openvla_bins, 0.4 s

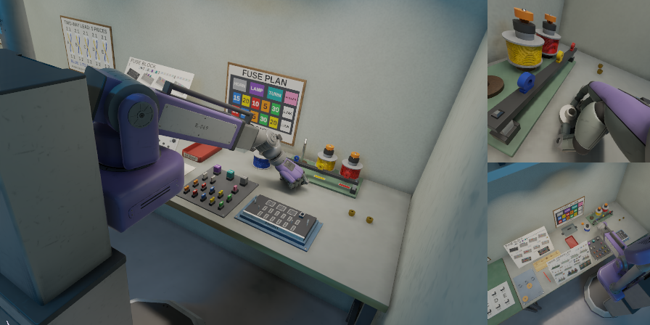R 191 84 1221, 7 68 73, 88 31 -37, 14, tips 17 23 104, 17 72 105, 7 32 69, -8 29 65, -17 31 57. Base. Camera 656, 10 -86 -49

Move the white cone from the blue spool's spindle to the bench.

128 128 128 128 128 128 37 128 122 130 127 134 130 128 128 128 128 128 130 128 128 128 128 128 128
